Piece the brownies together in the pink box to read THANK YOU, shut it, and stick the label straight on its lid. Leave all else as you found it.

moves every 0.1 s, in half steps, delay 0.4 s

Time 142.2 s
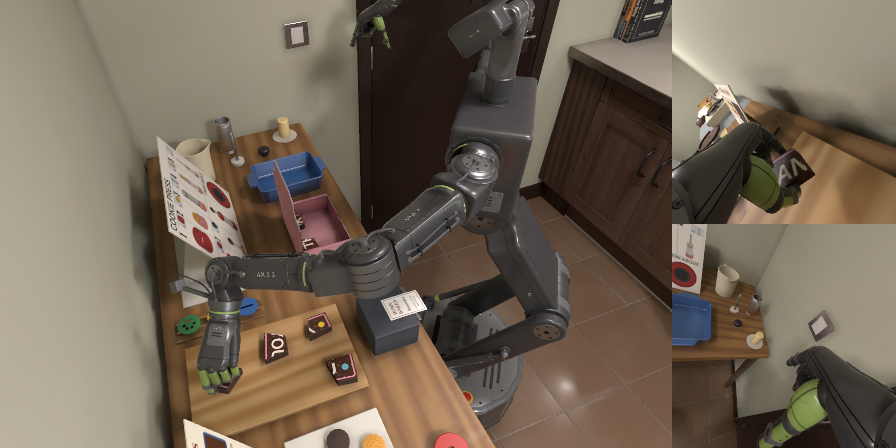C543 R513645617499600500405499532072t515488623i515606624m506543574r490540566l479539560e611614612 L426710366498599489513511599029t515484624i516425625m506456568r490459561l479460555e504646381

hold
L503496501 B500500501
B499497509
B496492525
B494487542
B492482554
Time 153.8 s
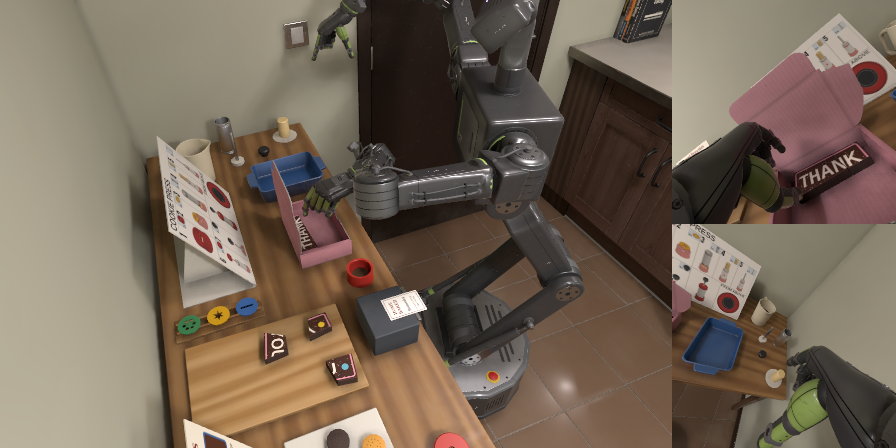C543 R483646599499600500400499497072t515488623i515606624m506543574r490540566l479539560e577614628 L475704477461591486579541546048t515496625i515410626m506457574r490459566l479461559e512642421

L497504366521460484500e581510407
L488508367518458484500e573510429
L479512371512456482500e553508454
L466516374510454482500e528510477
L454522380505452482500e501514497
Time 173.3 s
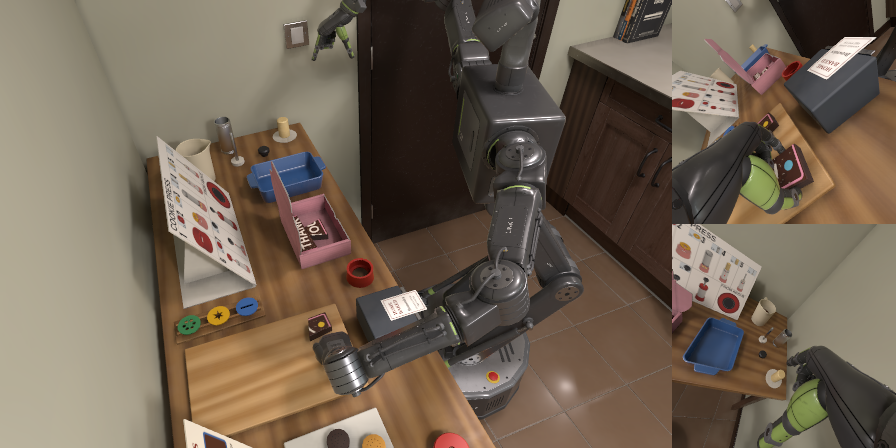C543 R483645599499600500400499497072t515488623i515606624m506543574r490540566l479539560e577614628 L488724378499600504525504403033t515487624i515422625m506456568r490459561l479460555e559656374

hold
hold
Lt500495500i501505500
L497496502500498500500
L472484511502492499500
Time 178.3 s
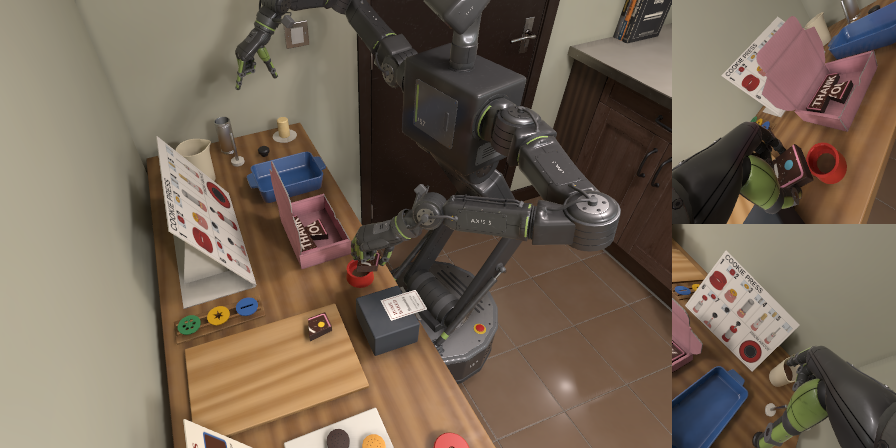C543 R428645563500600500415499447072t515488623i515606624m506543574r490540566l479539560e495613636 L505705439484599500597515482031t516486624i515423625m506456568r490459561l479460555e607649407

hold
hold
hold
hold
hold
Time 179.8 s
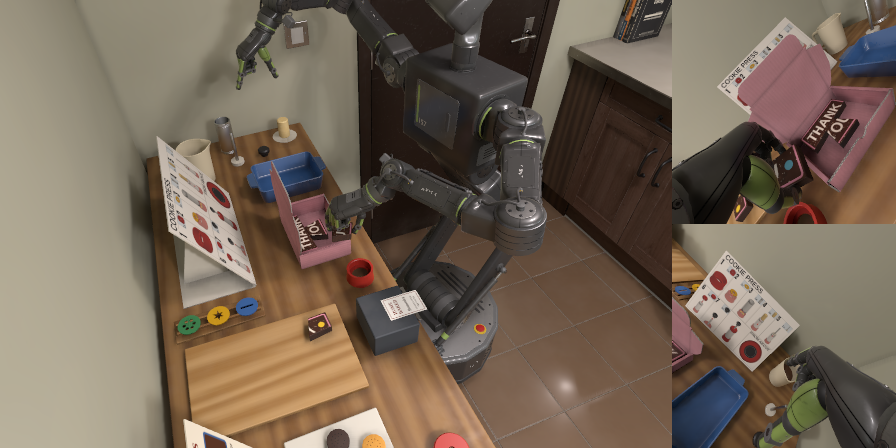C543 R429645564499600500415499447072t515488623i515606624m506543574r490540566l479539560e495613636 L485703470482598498598518502031t516486624i515423625m506456568r490459561l479460555e566653411

L449530595501466509500e405540618
L466532569498470508500
L485520536499482506500
L498506511
hold
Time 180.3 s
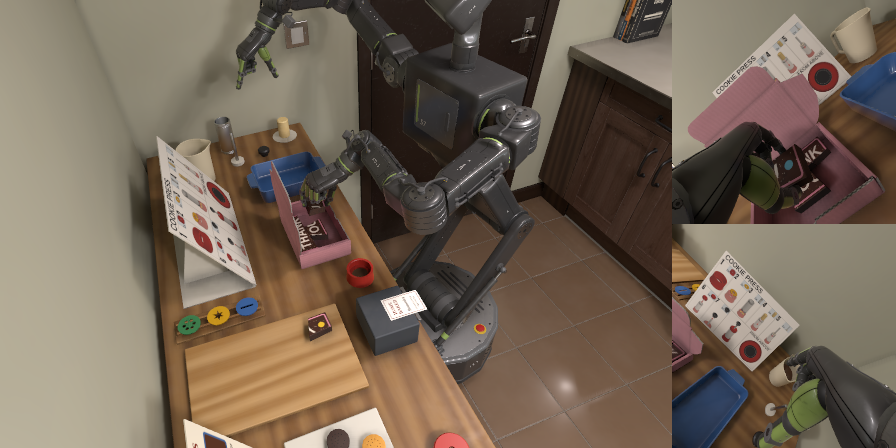C543 R428646564499600500415499447072t515488623i515606624m506543574r490540566l479539560e495614636 L467709500476597492591525532031t516486624i515423625m506456568r490459561l479460555e530663440

L503498498
L503500498
L504514502
L503530505
L503536505499500503500
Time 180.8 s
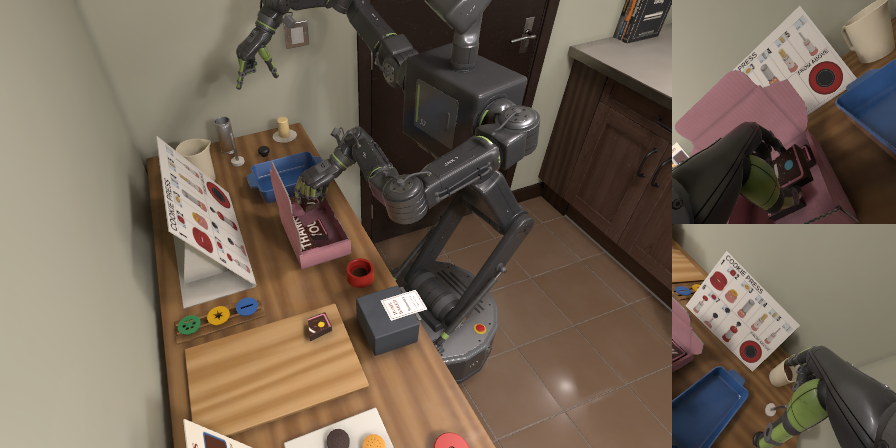C543 R429645563499600500415499447072t515488623i515606624m506543574r490540566l479539560e495613636 L464712505475596490588527539031t516486624i515423625m506456568r490459561l479460555e526667448

L502538503
L503536501e501516509
L503532501e500510507
L501524497
L501518494
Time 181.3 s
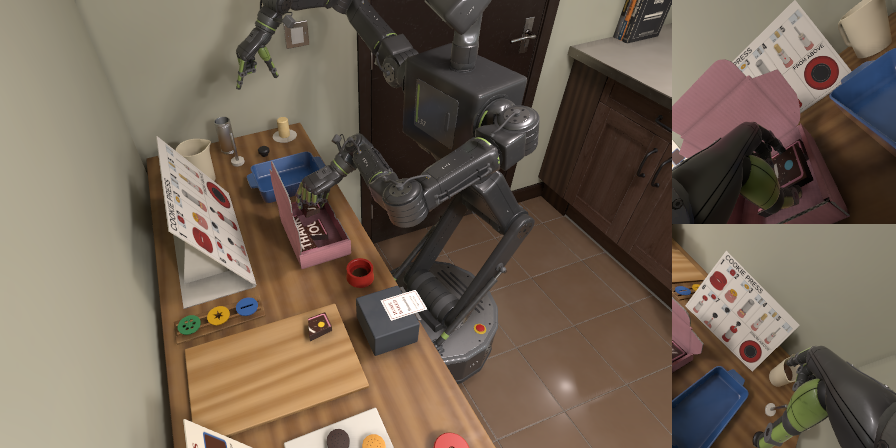C543 R429645564499600499415499447072t515488623i515606624m506543574r490540566l479539560e495613636 L464720506474596489588528539031t516486624i515423625m506456568r490459561l479460555e527672449

hold
hold
L504498500
hold
hold
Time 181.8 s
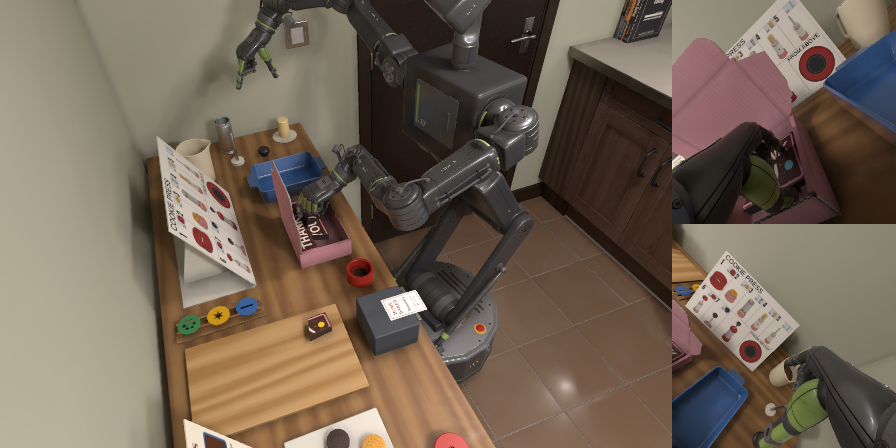C543 R429646564499600500415499447072t515488623i515606624m506543574r490540566l479539560e495613636 L464727505474596489588528539031t516486624i515423625m506456568r490459561l479460555e528674450

hold
Lt500498500i500502500
L502498499t501500500i500500501
Lt500502500i500498500
Lt500504500i500496500
Lt499508500i500492499m500500502r500500501l500500501
Lt499508500m500500504r500500502l500501502
Lt499508500m500500504r500501503l500501503
Lm500500503r500501503
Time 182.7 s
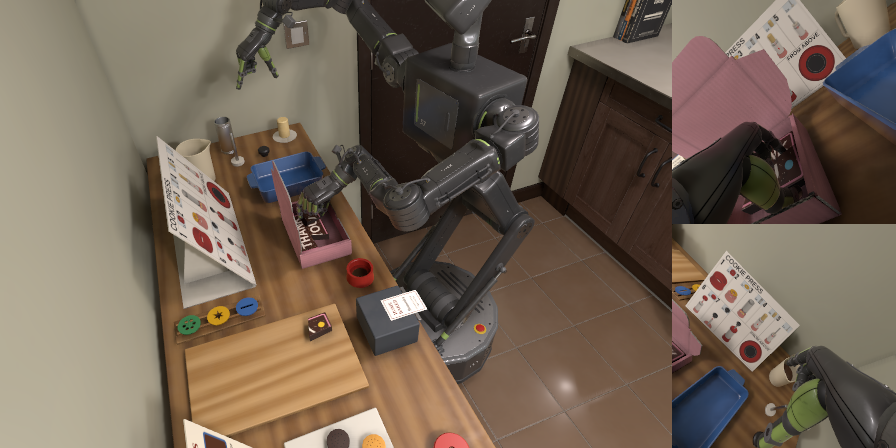C543 R429645564499600500415499447072t515488623i515606624m506543574r490540566l479539560e495613636 L464727505474596489588528539033t516487624i515421626m506456568r490459561l479460555e528674450

L502496499m500500502r500500502l500500502
L498496497r500500502
L498496497t500499500m500500501
L499496498t500497500l501500501
L499496498t500496500
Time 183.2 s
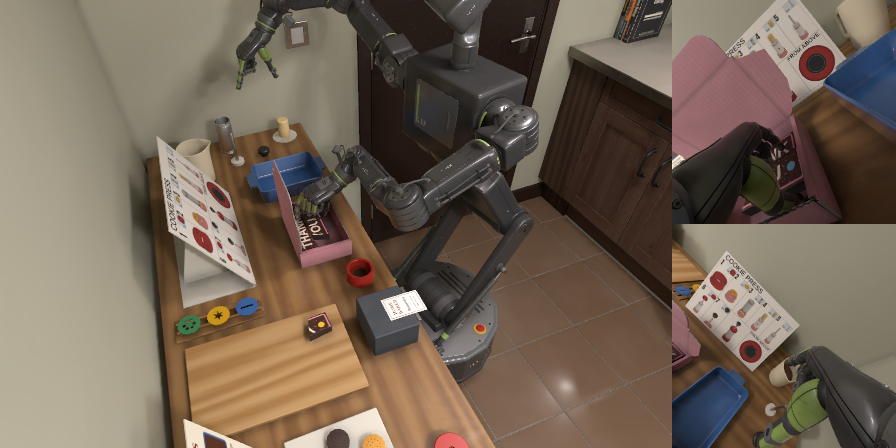C543 R429645564499600500415499447072t515488623i515606624m506543574r490540566l479539560e495613636 L464727505474596489588528539046t515496624i515413625m506457573r490460564l478461558e528674450

L497496495
L497498492
L497498492
L496498493t500498500
Lt500497500
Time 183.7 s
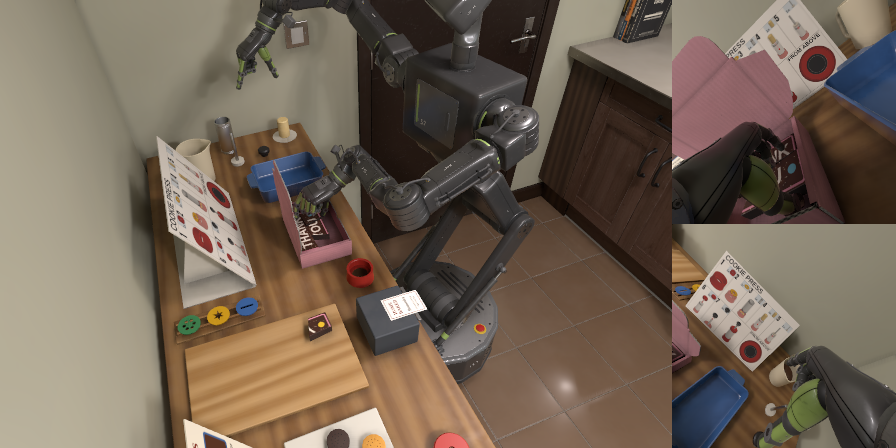C543 R429645564499600500415499447072t515488623i515606624m506543574r490540566l479539560e495613636 L463726505474596489588528539044t515494624i515413625m506457574r490460566l479461559e528674449

L500498496
hold
L503494498
L506488501t499497500
L506478501
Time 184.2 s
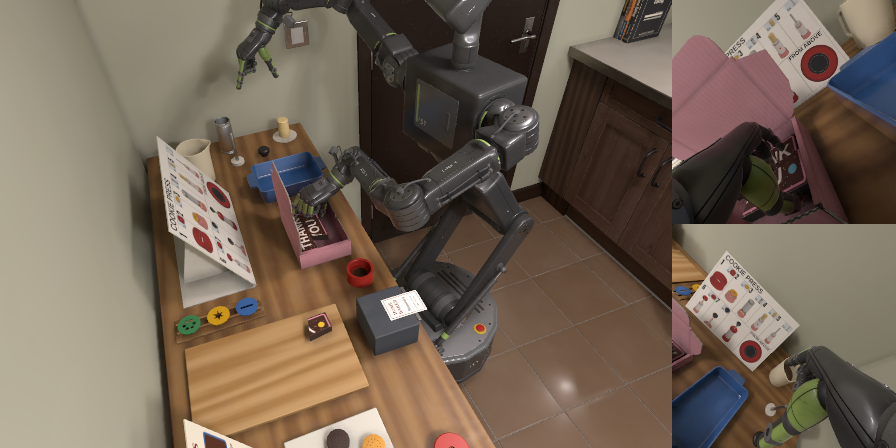C543 R429645564499600500415499447072t515488623i515606624m506543574r490540566l479539560e495613636 L461726503474596489588528539044t515494624i515413625m506457574r490460566l479461560e528673449

L504464502
L503454501e492472498
L504450500t500501500
L504452500
L503464498
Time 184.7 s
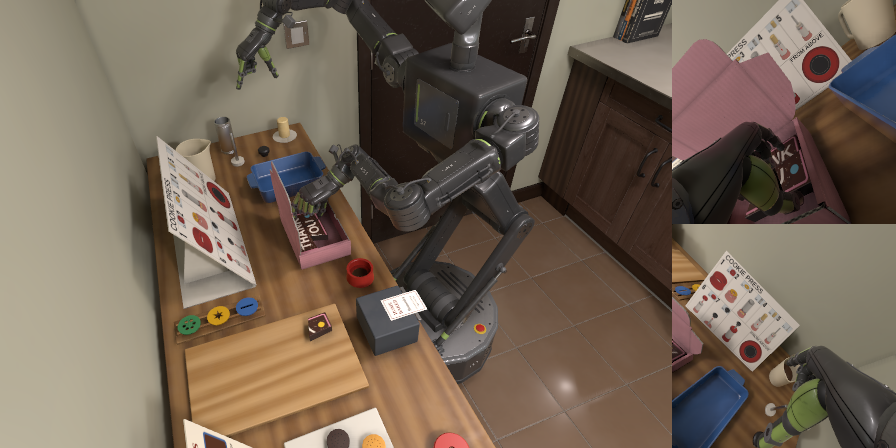C543 R429645564499600500415499447072t515488623i515606624m506543574r490540566l479539560e495613636 L462723503474596489588528539042t515492624i515413625m506457574r490460566l479461560e528672448

L502476499
hold
L503496501
hold
hold
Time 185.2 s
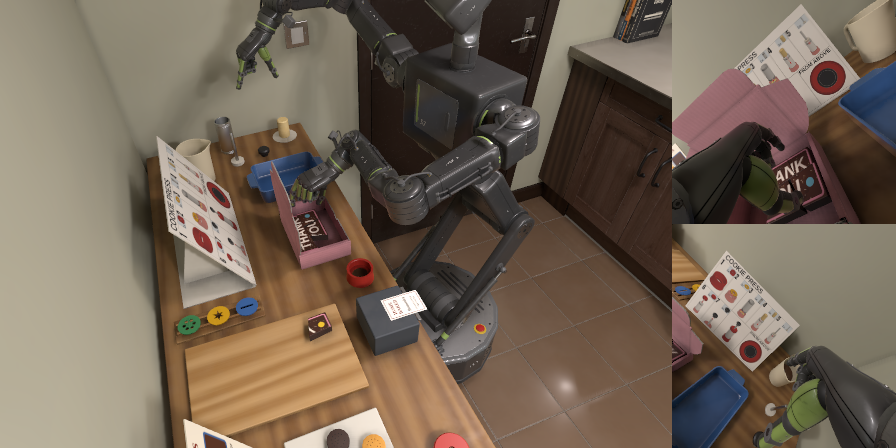C543 R429645564499600500415499447072t515488623i515606624m506543574r490540566l479539560e495613636 L462712503474596489588529539042t515492624i515413625m506457574r490460566l479461560e526666447

L528464489502494499500t501501500
L555432474503486498500e508470476
L563424443508476497500t500501500e521468458
L561434410512468497500e538472440
L548452386514462496500e550458427
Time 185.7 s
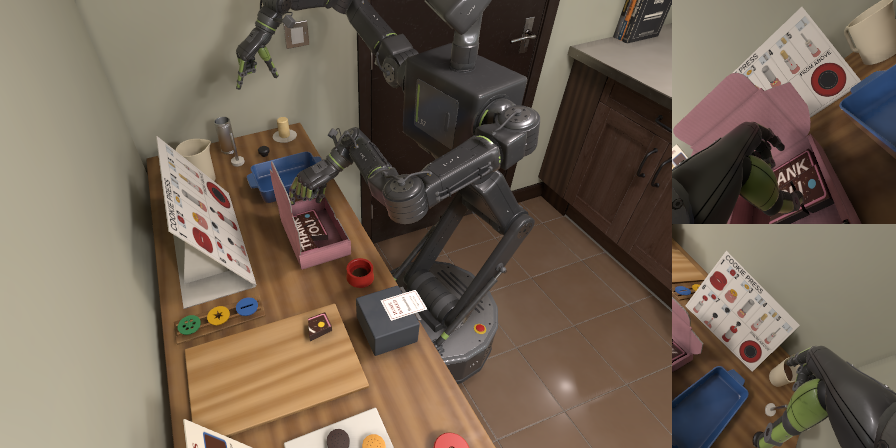C543 R429646564499600500415499447072t515488623i515606624m506543574r490540566l479539560e495613636 L464709503474596489587528541042t515492624i515413625m506457574r490460566l479461560e527665446

L532470372516458495500e559444426
L519486367515454490500e560462438
L510496365514452489500e553486454
L503508367511452488500e545498464
L498516368507450486500
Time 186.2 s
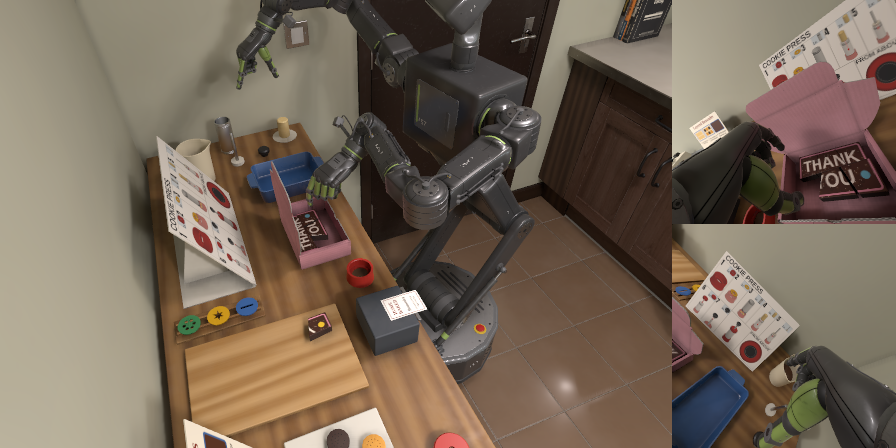C543 R429645563499600500415499447072t515488623i515606624m506543574r490540566l479539560e495613636 L477694478480598494571519568043t515493624i515413625m506457574r490460566l479461560e538654429

L494520368505446485500
L490526371502444484500
L487534377499442484500
L486540386497440485500
L488542403496440491500
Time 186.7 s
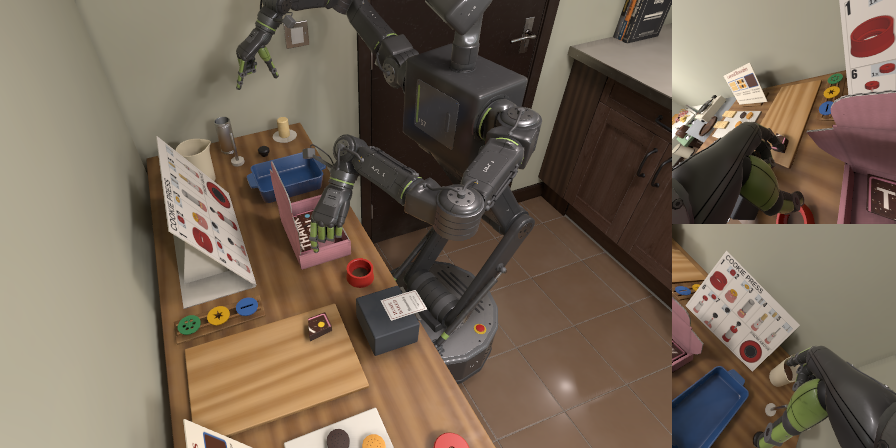C543 R429645564499600499415499447072t515488623i515606624m506543574r490540566l479539560e495614636 L477697441495600497532504595043t515493624i515413625m506457574r490460566l479461560e549653420

L490542421496444493500e447512546
L496540446497450495500
L499538469498454497500
L502528489499470498500
L503508498500488500500
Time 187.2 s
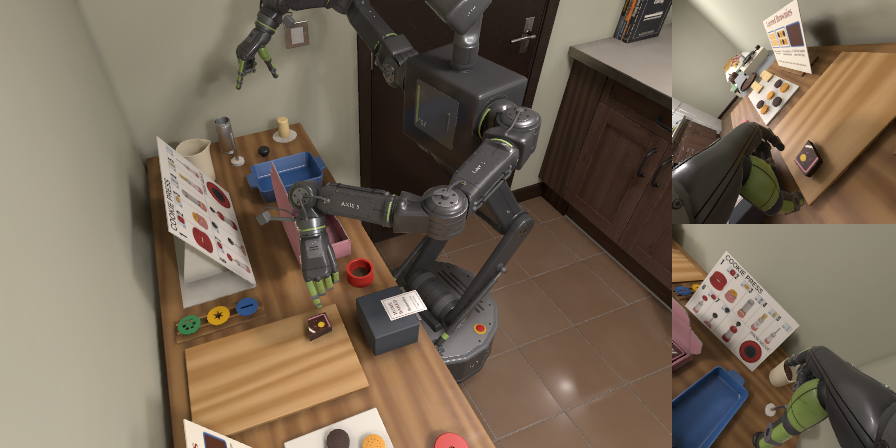C543 R429645564499600500415499447072t515488623i515606624m506543574r490540566l479539560e495614636 L473708412509600498477504597043t515493624i515413625m506457574r490460566l479461560e540657428

hold
hold
L502514499t500497500i500503500
L501532497t500496500i500505500
L501540497500502500500t500495500i500506500m500500497r500500498l500500498
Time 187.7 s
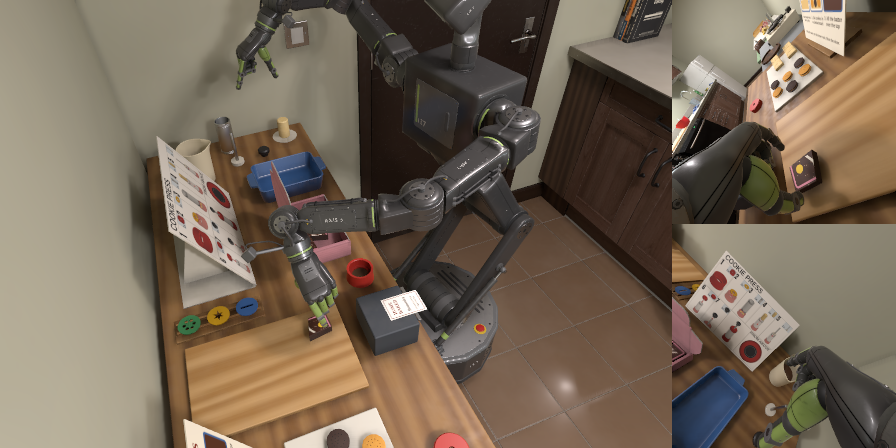C543 R429645564499600500415499447072t515488623i515606624m506543574r490540566l479539560e495614636 L473714408511599501455504589043t515493624i515413625m506457574r490460566l479461560e533660435

L502536499t500498500i500503500m501500500r499500500l500501500
L503532501t500501500i500499500m500500501l500500501
L504528500498500501500t500501500r500500501l500500501
L504514500
hold
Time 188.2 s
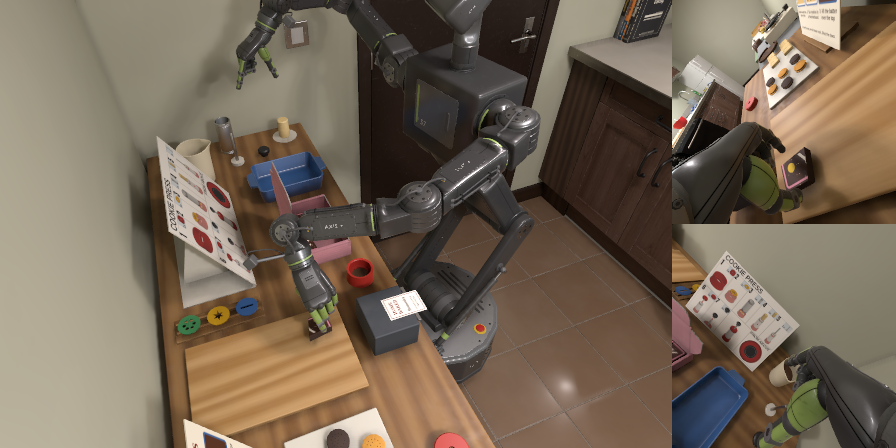C543 R429646564499600500415499447072t515488623i515606624m506543574r490540566l479539560e495614636 L473722407511599501456504590036t515489624i515419625m506457572r490460565l479461559e532664437

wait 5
Lt500488500i500512500
hold
Lt500489500i500512500
Lt500501500i500501500
Lt500498499i500504499m500500498r500499498l500500498
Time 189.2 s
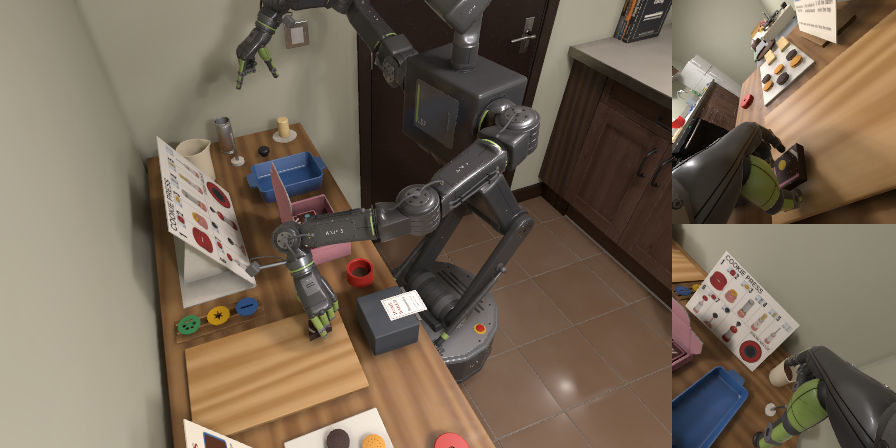C543 R429645564499600500415499447072t515488623i515606624m506543574r490540566l479539560e495614636 L473726407511599500456505590037t515489624i515418625m506457574r490460566l479461560e532666438

Lm500500497r500500497
Lt500494499i500505499m500500497r500500497l501500497
Lm500500497r500500497
L504494500m500500497l501499498
L504488500r500499498
L503476501l500499499
L503466501
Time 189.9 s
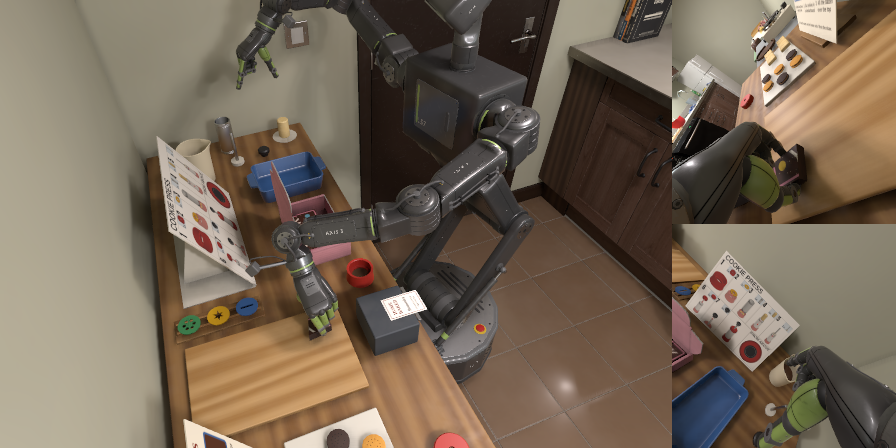C543 R429645564499600500415499447072t515488623i515606624m506543574r490540566l479539560e495614636 L473726407511599500456505590026t515482624i515426625m506456571r490460563l479461557e532666438

L504460500
L504458500
L504466500
hold
hold
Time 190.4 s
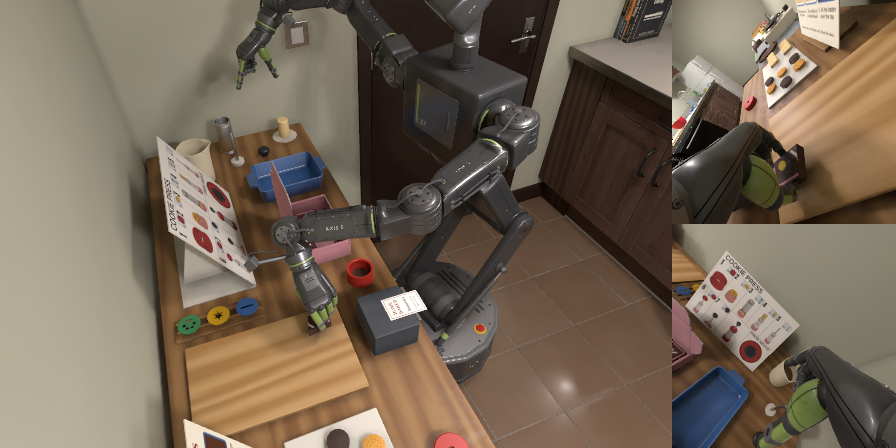C543 R429645564499600500415499447072t515488623i515606624m506543574r490540566l479539560e495614636 L473719407511599500456505590025t515481624i515426625m506456569r490459561l479460555e533663436

hold
hold
L491458508500514500500e498474497
L481420519500530500500e506452487
L492412539500544500500
L505422556501552502500
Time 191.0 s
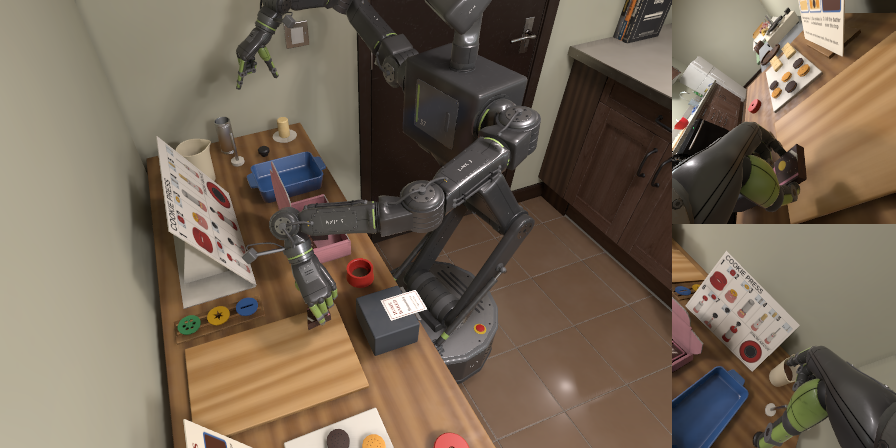C543 R429645564499600500415499447072t515488623i515606624m506543574r490540566l479539560e495614636 L473715407511599500456505590025t515481624i515427625m506456569r490459561l479460555e533661435

Re498498497 L518434572500556507500e546450454
L528450584501558509500e551436457
L537468595498560508500e545458466
L540480603495560510500e538482473
L539492608491560513500e524492485
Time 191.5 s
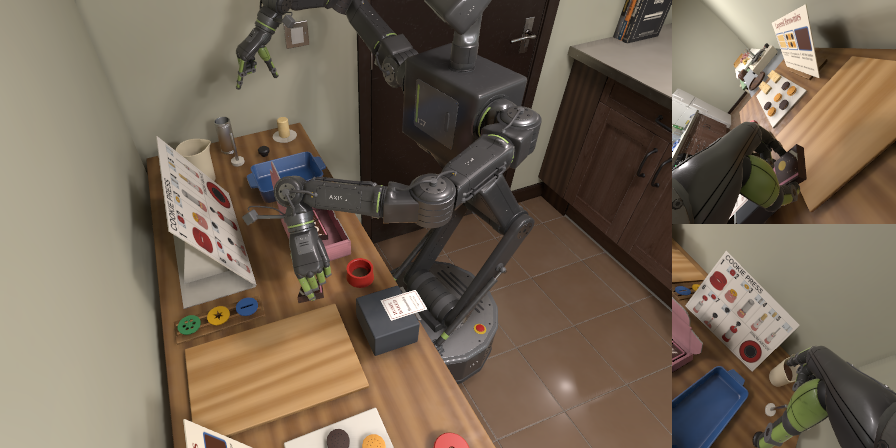C543 R429645564499600499415499447072t515488623i515606624m506543574r490540566l479539560e495614636 L471697417509600496491505599025t515481624i515427625m506456569r490459561l479460555e541648426

L538506611488560510500
L532518613485560510500
L525528612482560509500
L511546609480560510500
L494564601479558509500e452524536
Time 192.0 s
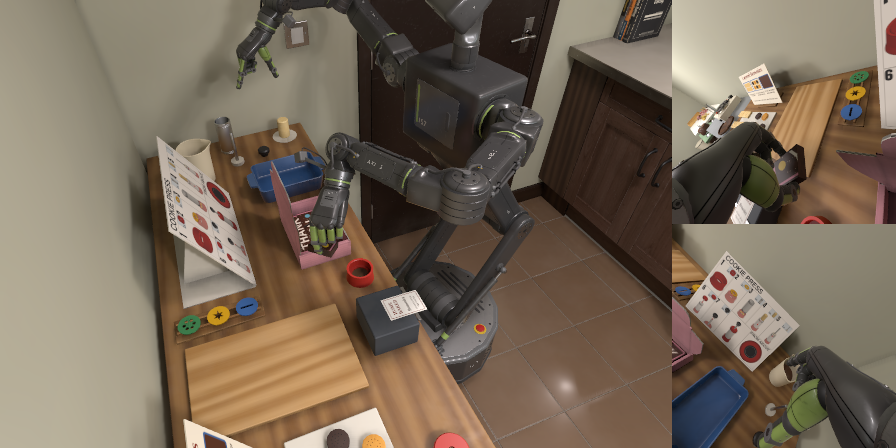C543 R429646564499600500415499447072t515488623i515606624m506543574r490540566l479539560e495614636 L480691445495599488546513588024t515481624i515427625m506456569r490459561l479460555e550642419

L474572578484548505500e455530536
L459568550492534505500e471546528
L465550523498520504500e489542512
L484520505
hold
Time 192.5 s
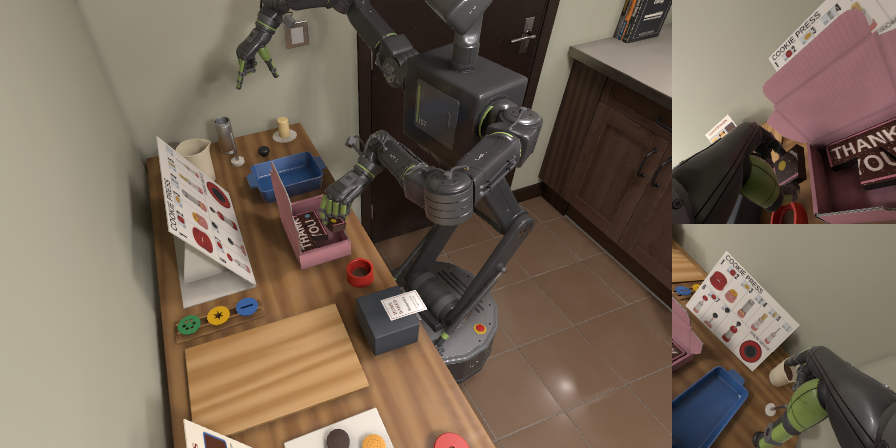C543 R429645564499600500415499447072t515488623i515606624m506543574r490540566l479539560e495613636 L482703474477595478583531546024t515481624i515427625m506456569r490459561l479460555e540648427

hold
hold
hold
hold
L501498497
